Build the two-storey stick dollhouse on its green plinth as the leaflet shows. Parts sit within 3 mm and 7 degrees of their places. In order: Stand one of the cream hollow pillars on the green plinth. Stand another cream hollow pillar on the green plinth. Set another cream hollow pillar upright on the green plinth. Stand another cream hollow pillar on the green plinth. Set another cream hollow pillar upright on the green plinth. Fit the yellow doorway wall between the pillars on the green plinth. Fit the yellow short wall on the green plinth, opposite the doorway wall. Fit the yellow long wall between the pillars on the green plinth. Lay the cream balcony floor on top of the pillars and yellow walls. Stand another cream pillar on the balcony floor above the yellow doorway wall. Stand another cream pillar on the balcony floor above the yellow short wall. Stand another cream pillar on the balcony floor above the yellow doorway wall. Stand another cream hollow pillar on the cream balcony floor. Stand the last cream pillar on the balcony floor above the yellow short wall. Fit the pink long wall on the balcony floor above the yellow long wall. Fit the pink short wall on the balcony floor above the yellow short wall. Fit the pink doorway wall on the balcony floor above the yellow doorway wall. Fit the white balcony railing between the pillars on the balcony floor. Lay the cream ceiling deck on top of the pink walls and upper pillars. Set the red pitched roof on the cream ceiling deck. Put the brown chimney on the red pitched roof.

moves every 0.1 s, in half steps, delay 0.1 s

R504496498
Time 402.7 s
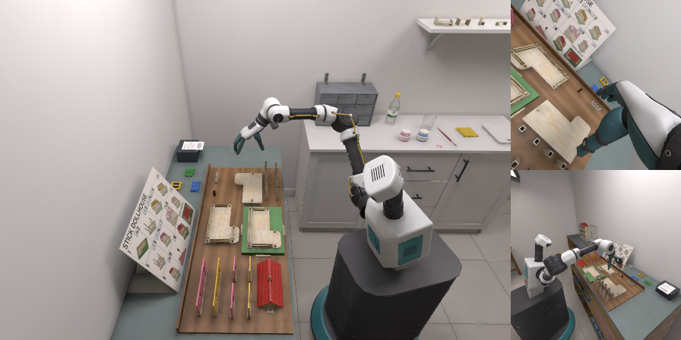C540 R493719551500600500403500477096t515488623i521606624m504606625r487607622l472604602e596681554

R504494498
R504486498e498492501
R505476497e500480500
R506466499501500502500e502470499
R506464499e499462498
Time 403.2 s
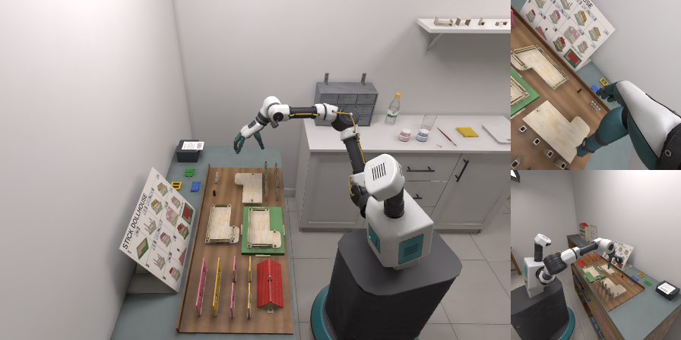C540 R494716551500600500403500477096t515488623i521606624m504606625r487607622l472604602e597677553

R504458498e498452496
R504450498e498444492
R504444498e497442488
R504446498e495444489
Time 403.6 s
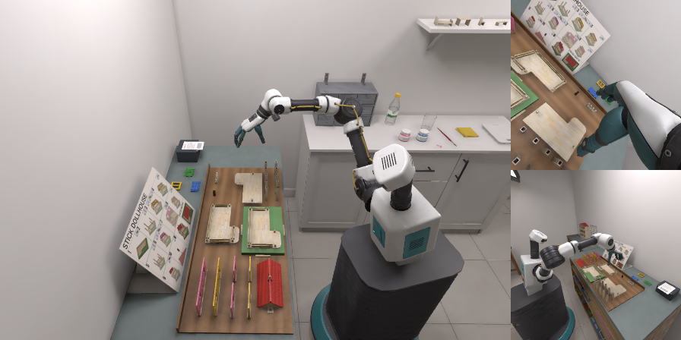C540 R494708551500600500403500477096t515488623i521606624m504606625r487607622l472604602e597668552

R501448497e496446491
R501450497e497448493
R502452499e497452495
R504454498e498454496
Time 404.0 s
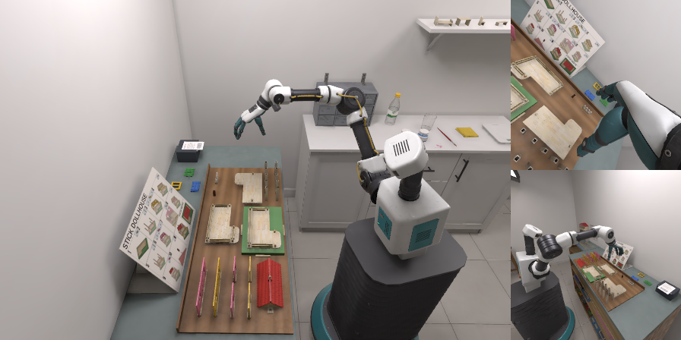C540 R494697551500600500403500477096t515488623i521606624m504606625r487607622l472604602e597656549

R503458496e496456497
R501456497e496454495
R502454499e496454495
R504454498e498456496
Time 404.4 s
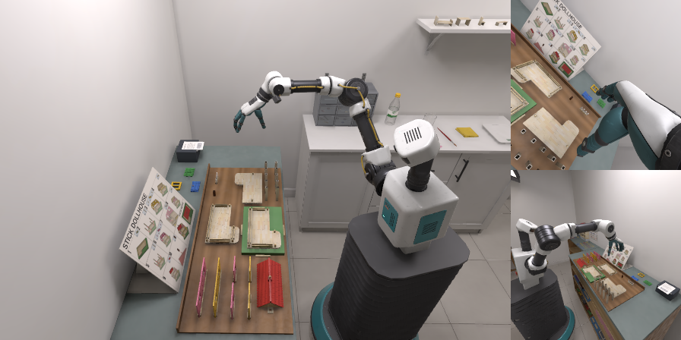C540 R494689551500600500403500477096t515488623i521606624m504606625r487607622l472604602e597645547

R503456496e496458497
R501454497e496458495
R501454497e496456497
R503454496e496456497
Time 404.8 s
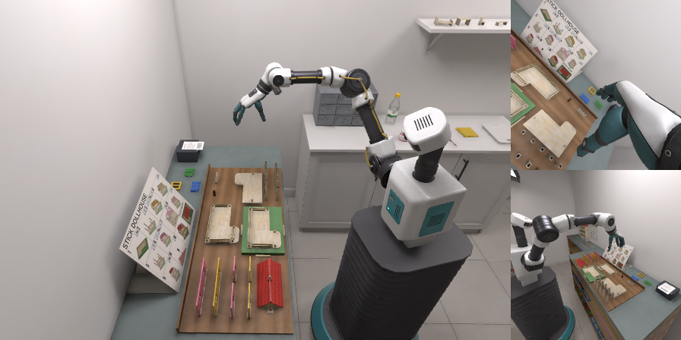C540 R494678551500600500403500477096t515488623i521606624m504606625r487607622l472604602e596632545

R504456498e497458499
R502454499e496458497
R502452499e496458495
R503454496e496458497
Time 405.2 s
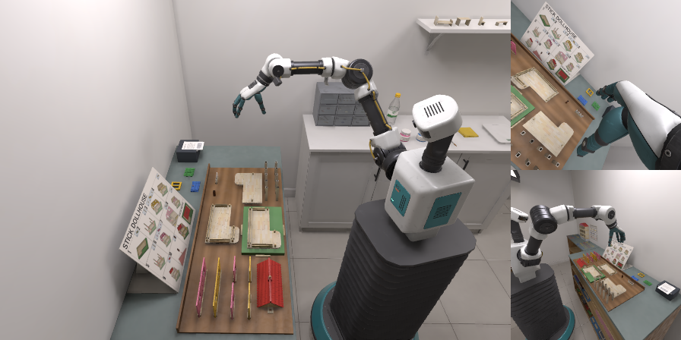C540 R494671551500600500403500477096t515488623i521606624m504606625r487607622l472604602e596625544

R503454496e496458497
R503456496e496458500
R501454497e495458498
R502454499e496458500
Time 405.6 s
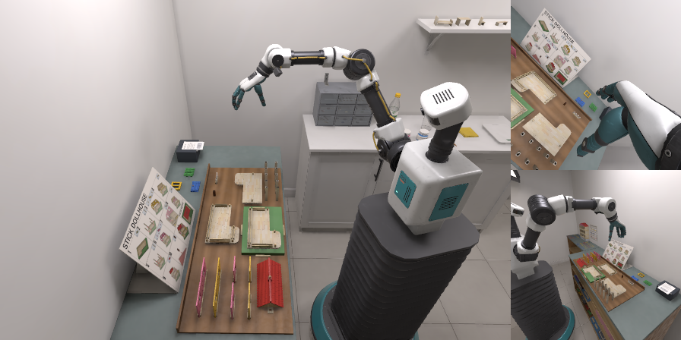C540 R494661551500600500403500477096t515488623i521606624m504606625r487607622l472604602e595615543

R502452499e496458500
R503456496e496460500
R503456496e496460500
R503458496e496460502
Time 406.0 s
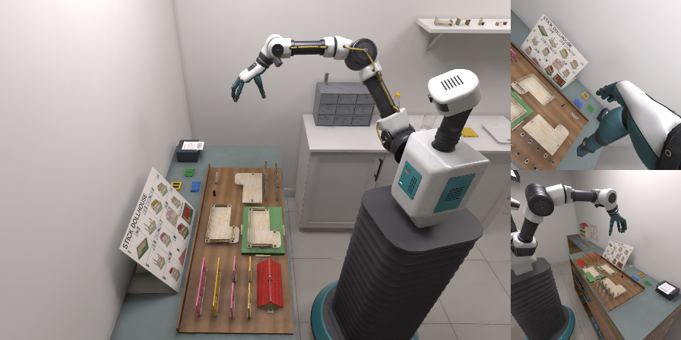C540 R493652551500600500403500477096t515488623i521606624m504606625r487607622l472604602e595606542

R501454497e496460500
R501458497e496462500
R503456496e496462502
R503462496e497464504
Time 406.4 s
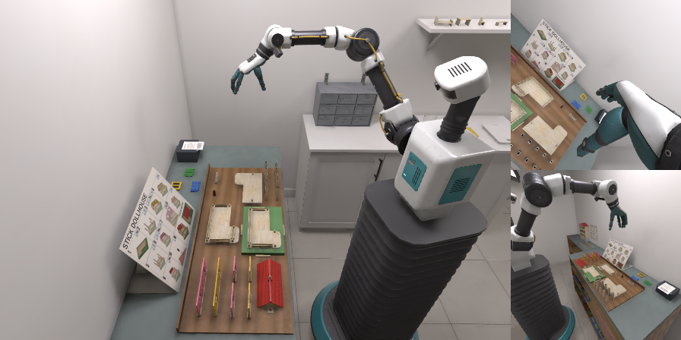C540 R493644551500600500403500477096t515488623i521606624m504606625r487607622l472604602e595597541

R504466498e496466506
R504474498e496472506
R502482499e495484504
hold
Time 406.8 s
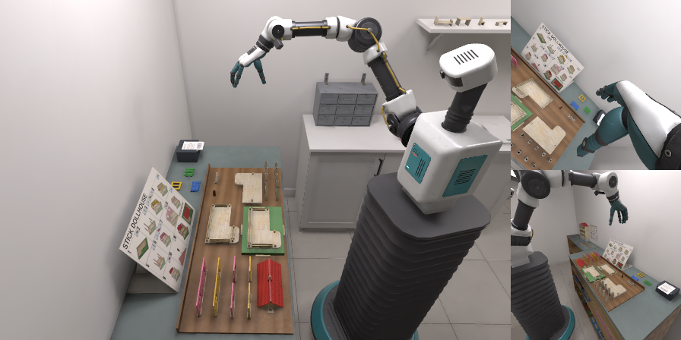C540 R493637551500600500403500477096t515488623i521606624m504606625r487607622l472604602e595588542

hold
R505496496
hold
hold
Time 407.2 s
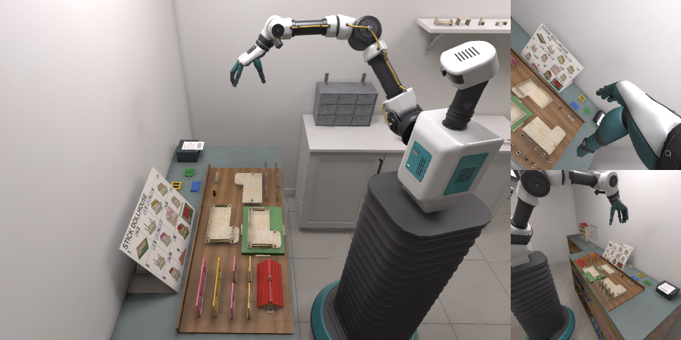C540 R493637551500600500403500477096t515488623i521606624m504606625r487607622l472604602e595588542

hold
B499505499
B497515497
B495528494
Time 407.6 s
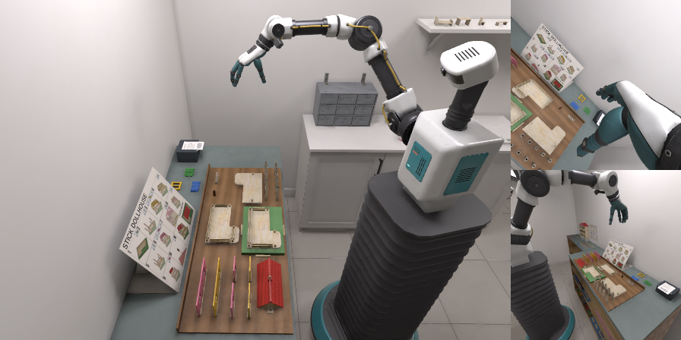C540 R493637551500600500403500477096t515488623i521606624m504606625r487607622l472604602e595588541

B494540492
B493549491
B492555490
B491556489
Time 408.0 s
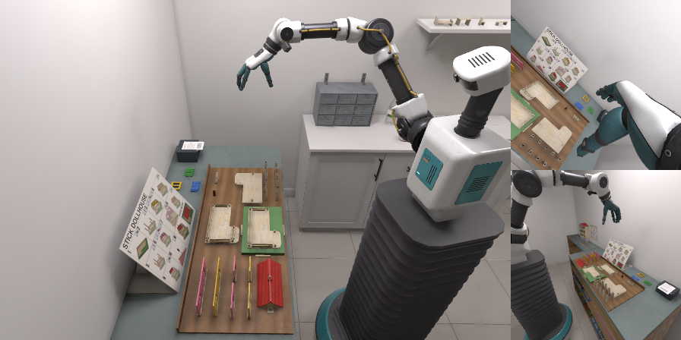C540 R503636537500600500402500479096t515488623i521606624m504606625r487607622l472604602e606587522

B491554489
B492548491
B494541492
B495530494
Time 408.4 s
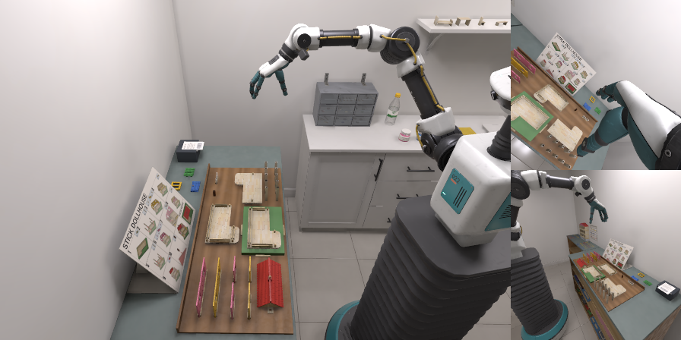C540 R513636521500600500402500482096t515488623i521606624m504606625r487607622l472604602e614588508

B497518496
hold
hold
hold
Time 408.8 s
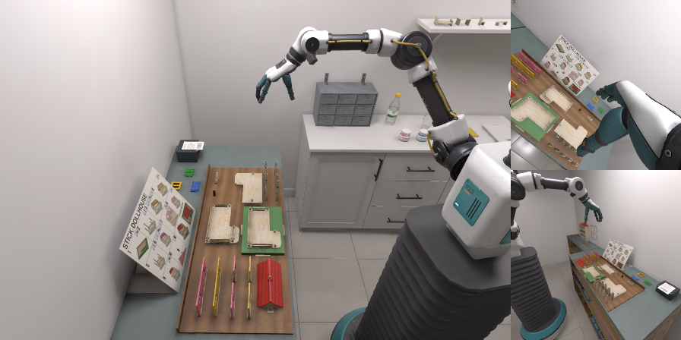C540 R517636515500600500401500483096t515488623i521606624m504606625r487607622l472604602e617589500

hold
hold
hold
hold
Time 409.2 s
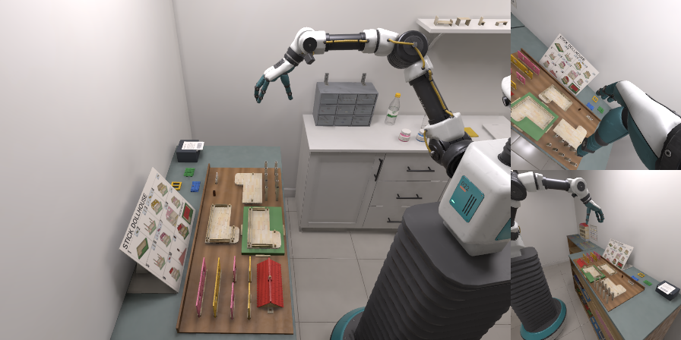C540 R516637517500600500401500483096t515488623i521606624m504606625r487607622l472604602e618588500

hold
hold
hold
hold
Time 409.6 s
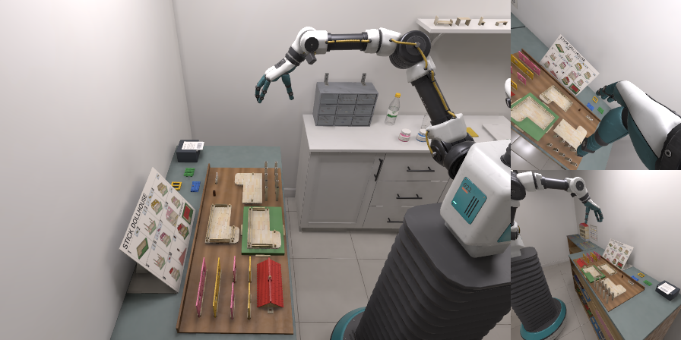C540 R517636516500600500401500483096t515488623i521606624m504606625r487607622l472604602e618588500

Ri499500500m500496500
Ri497500500m500476497r500484501l500495502
Ri496500500m501450480r500456492l502471507
Ri496500500m502447456r502439465l506443491
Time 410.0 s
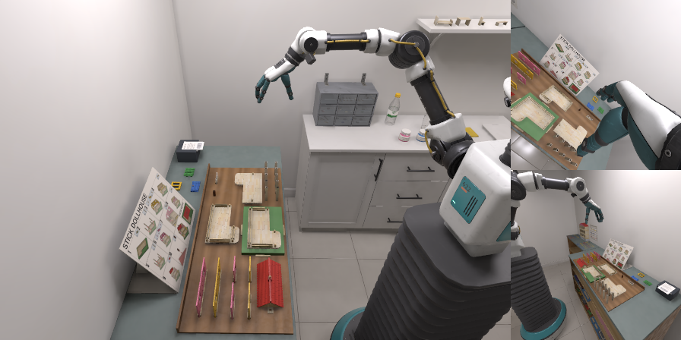C540 R517637516500600500401500483094t515488623i519606624m504588624r487595623l472600604e618588500

Ri497500500m502468458r503455448l507443463
Rm501489476l504470455
Rl500494469
Rm500499495l500500491
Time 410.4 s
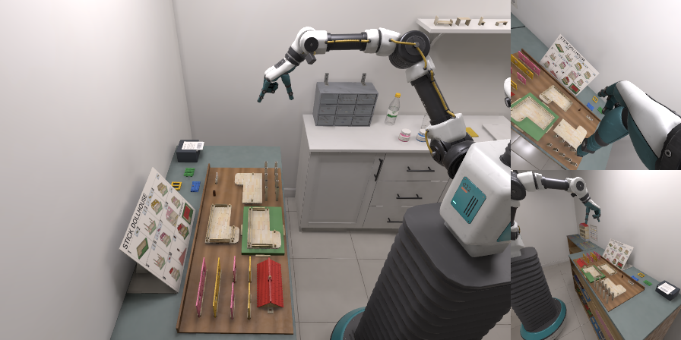C540 R517636516500600500401500483072t515488623i516605624m506545580r490540573l479538572e618588500

Rr500501496l501500496
R504496498
R506500504r500500498
R509506515500502500500r500500499
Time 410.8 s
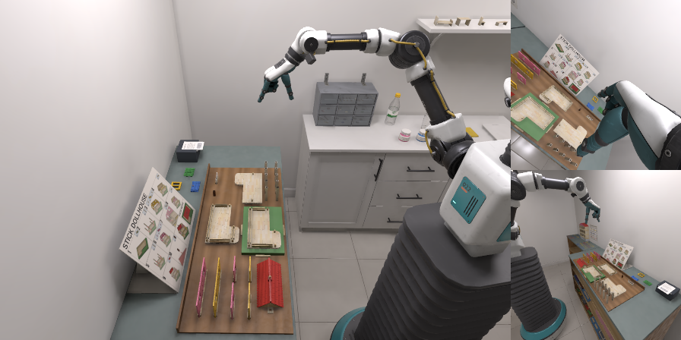C540 R517636516500600500401500483071t515488623i515604624m506544575r490541567l479539560e618588501

R512514525501504497500
R515520537501506497500
R519526544501506497500
R522534552501506497500
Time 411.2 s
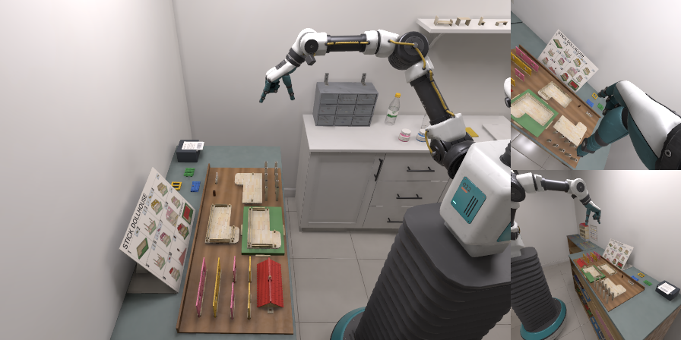C540 R519640521501600500401501486071t515488623i515604624m506544575r490540566l479539560e619591504

R525544557500506496500
R526552561500508496500
R527558562502508495500
R529566562502508495500
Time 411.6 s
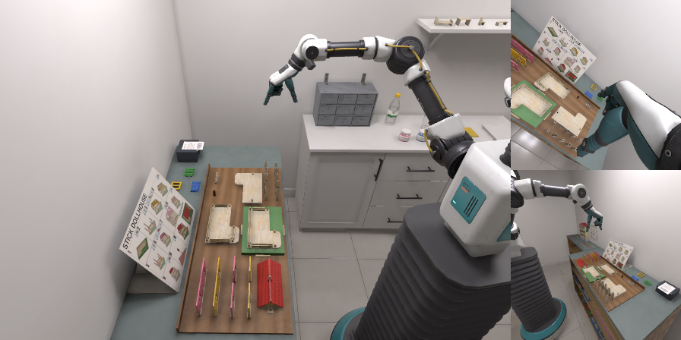C540 R523649534504600500401504491071t515488623i515604624m506544575r490540566l479539560e622598514

R530574559501508493500
R530582554501508493500
R529588548502506495500
R526594541500506496500
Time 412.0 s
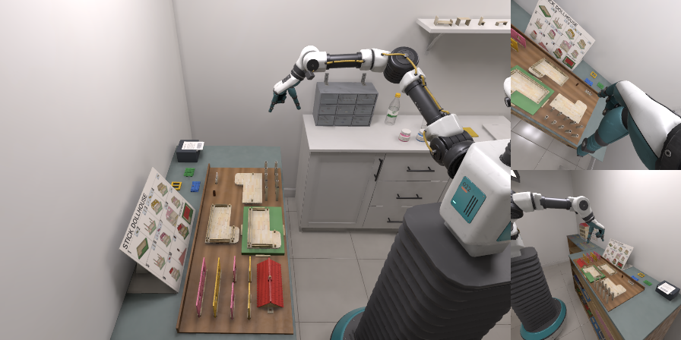C540 R529665547508600500400508496071t515488623i515604624m506544575r490540566l479539560e626611524

R524598533500506496500
R520600524501506497500
R517600512502504499500
R512598503502504499500
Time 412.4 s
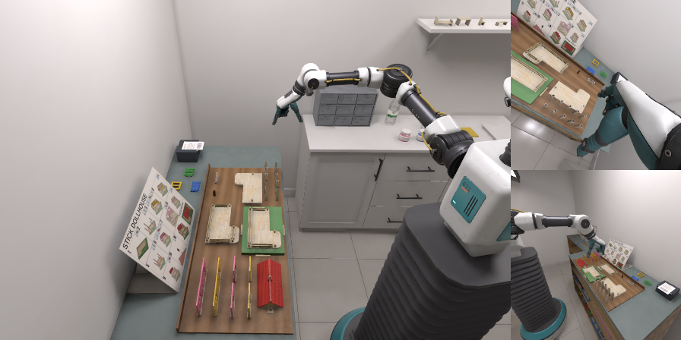C540 R534686555511599499401511501071t515488623i515604624m506544575r490540566l479539560e630630533

R507598492e507594510
R503592483503502501500e504590505
R498586472501502502500e506600495
R495580465502504504500
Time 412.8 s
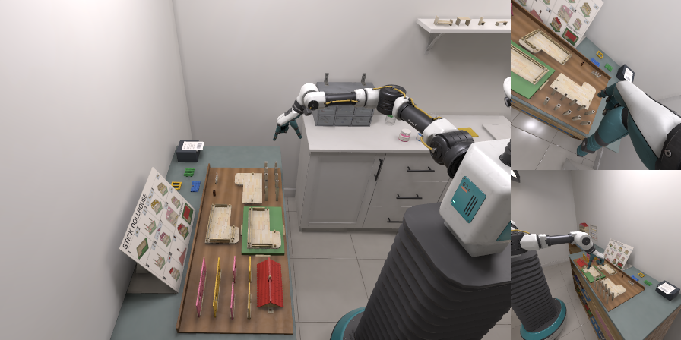C540 R535707555511599499401511503071t515488623i515604624m506544575r490540566l479539560e632651535

R490576460502504504500
R489564457503502505500
R485556454501502506500
R485548454501502506500
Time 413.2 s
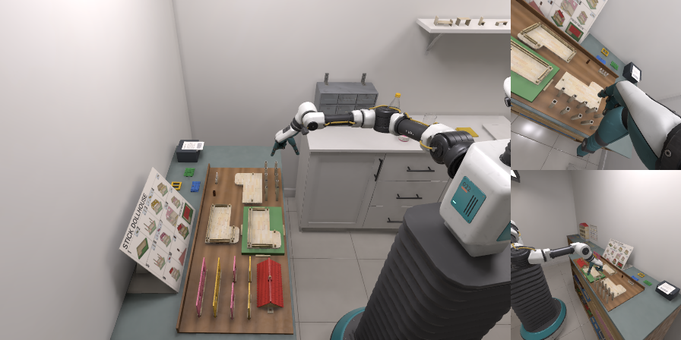C540 R532725546508600500400508505071t515488623i515604624m506544575r490540566l479539560e632674531

R484542452499502507500
R485534454501502506500
R486528456501502506500
R487520462501502506500
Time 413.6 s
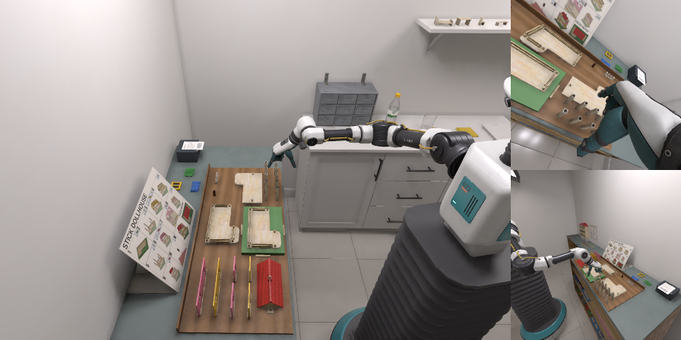C540 R528734537503600500400503507071t515488623i515604624m506544575r490540566l479539560e631687525

R489516468
R492510473500500504500
R494506478
R499502487
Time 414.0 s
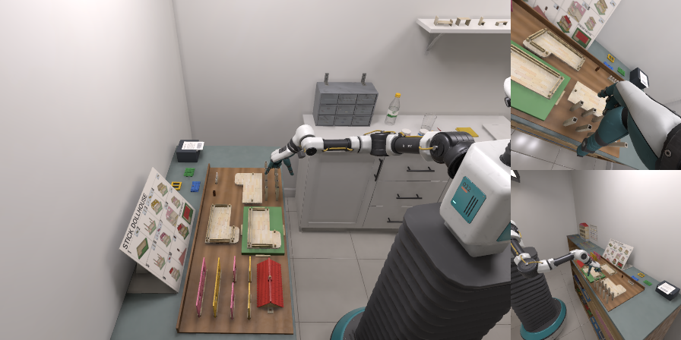C540 R525737531500600500400500507071t515488623i515604624m506544575r490540566l479539560e630693522

R499498494
hold
hold
hold
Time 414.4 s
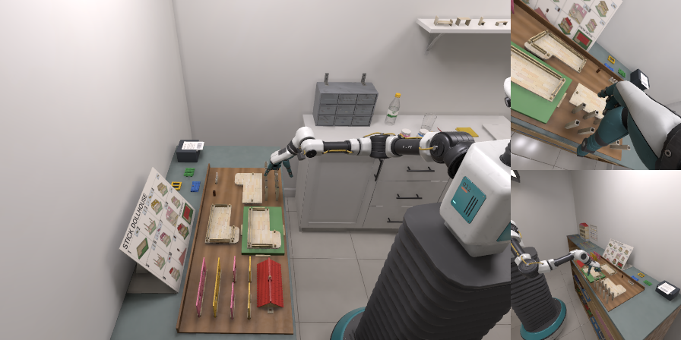C540 R525738530500600500400500507071t515488623i515604624m506544575r490540566l479539560e630694521

hold
hold
R503494496
hold
R503494496
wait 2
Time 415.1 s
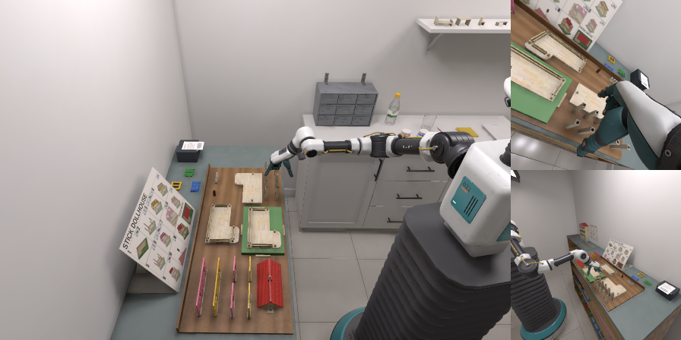C540 R525737530500600500400500507071t515488623i515604624m506544575r490540566l479539560e630693521

R501510497500504500500t500506501i500493501
R502526499t500512501i500488501
R501546497t500515501i500489500
R499554498501498502500t500513500i500493499
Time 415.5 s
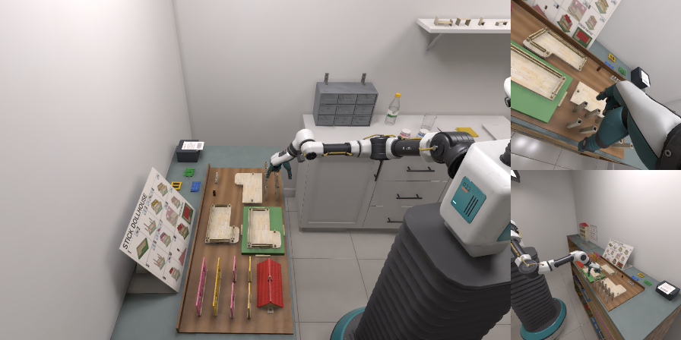C540 R525741530500600500400500509056t515497624i515593627m506544575r490540566l479539560e630695520

R501546497t500512500i500491499
R502528499t500513500i500488500
R501512497t500512500i500488500
Rt500510500i500488500
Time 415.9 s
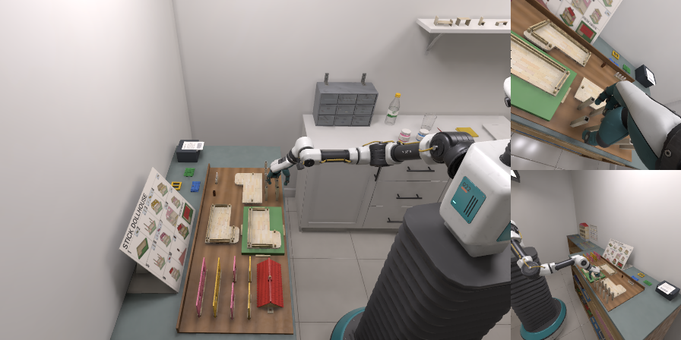C540 R525751530499600500400499508031t515515624i515579625m506544575r490540566l479539560e629701515

Rt500509500i500490500
Rt500507500i500495500
Rt500502500i500496500
Ri500498500
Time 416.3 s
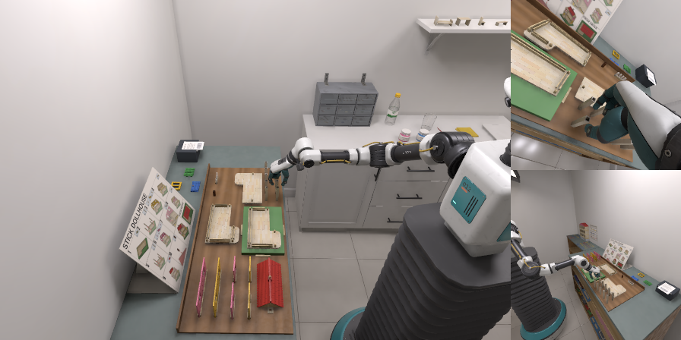C540 R525751530499600500400499508018t515524624i516570626m506543575r490540566l479539560e629701515

R502508499501500497500t500504499i500493499m500500498r500500498l500501498
R502528499501498497500t500505500i500495500m500500499r500500499l500501500
R502540499i500496500m500500501r500500501
R503536496t500503500i500496500m500500501r500500501l500500501
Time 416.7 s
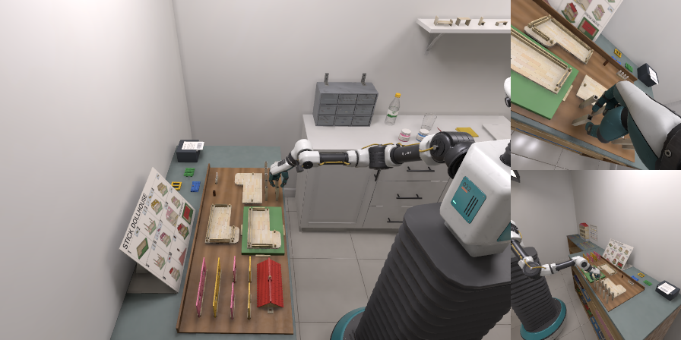C540 R525755530501600500400501507012t515527624i516565625m506543573r490540565l479540559e628702513

R501520497t500504500i500495500
R503508496t500504500i500495500
Rt500504500i500495500
Rt500504500i501495500
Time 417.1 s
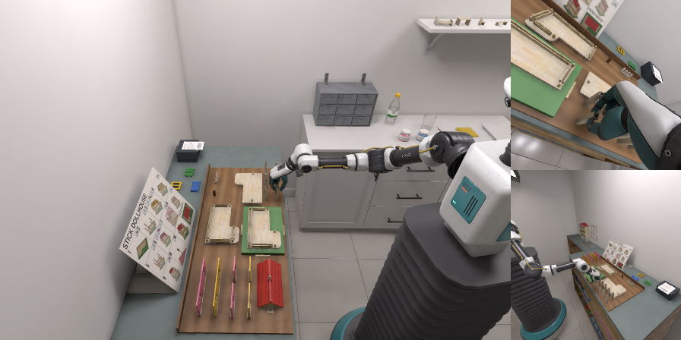C540 R525759530501600500400501507004t515532624i516558626m506543574r490540566l479539560e628705511

Rt500504500i501495500
Rt500502499i500497499
Rt500506498i500493497m500500498r500500498l500500498
R502488499t501507498i501493497m500500497r500500497
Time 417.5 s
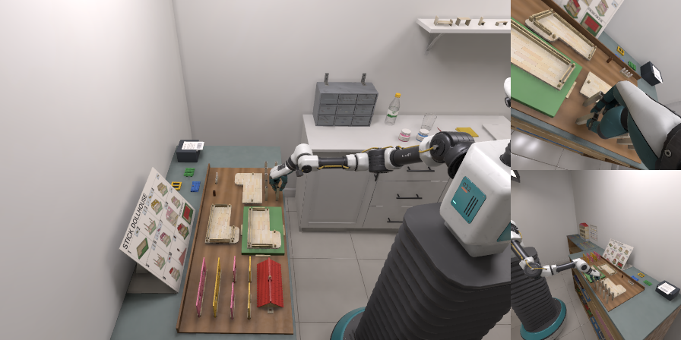C540 R525759530500600500400500507003t515532625i516557626m506543574r490540566l479539560e628705511

R500472500t500509498i501493498m500500497r500500497l501500497
R496458486m500500497r500500497
R488452466m500500497r500500497l501501498
R477452442t501507498m500500497r500500497l500500498
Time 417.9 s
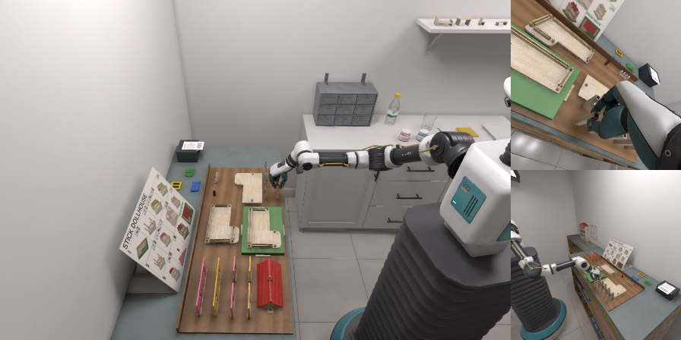C540 R524753527500600500400500507001t515534624i516557626m506544570r490540562l479540556e627703512

R467454420
R463460407i501492497m500500497r500501497l500500498
R461464403
R460474401501498502500
